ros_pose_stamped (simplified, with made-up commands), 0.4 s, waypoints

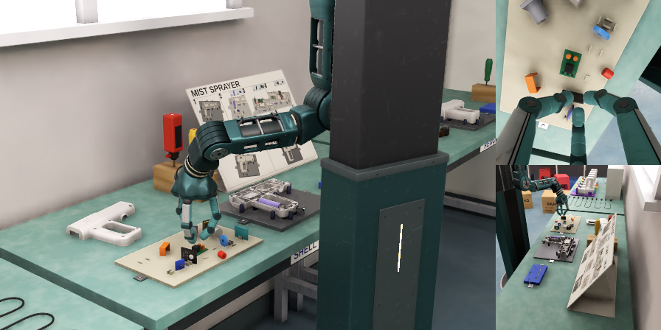R 196 254 72, 1 0 -100, -98 -18 0, 17, tips 0 -17 153, 14 8 153, -14 8 153. Base. Camera -1048 878 674, 81 -50 -30, -52 -85 0
pose: {position: {x: 0.1959, y: 0.2538, z: 0.0718}, orientation: {x: -0.769, y: 0.639, z: -0.003, w: 0.000}}
gripper: {position: 0.0167}
thumb: {thumb_x: 0.0000, thumb_y: -0.0167, thumb_z: 0.1529}
index: {index_x: 0.0144, index_y: 0.0083, index_z: 0.1527}
middle: {middle_x: -0.0145, middle_y: 0.0083, middle_z: 0.1527}
base: {forward: 0.0000, left: 0.0000, turn_left: 0.000}

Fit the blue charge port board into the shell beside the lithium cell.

pose: {position: {x: 0.1716, y: 0.3032, z: 0.0716}, orientation: {x: -0.769, y: 0.639, z: -0.001, w: 0.000}}
thumb: {thumb_x: 0.0000, thumb_y: -0.0168, thumb_z: 0.1529}
index: {index_x: 0.0151, index_y: 0.0091, index_z: 0.1522}
middle: {middle_x: -0.0143, middle_y: 0.0084, middle_z: 0.1528}
base: {forward: -0.0001, left: 0.0000, turn_left: 0.000}
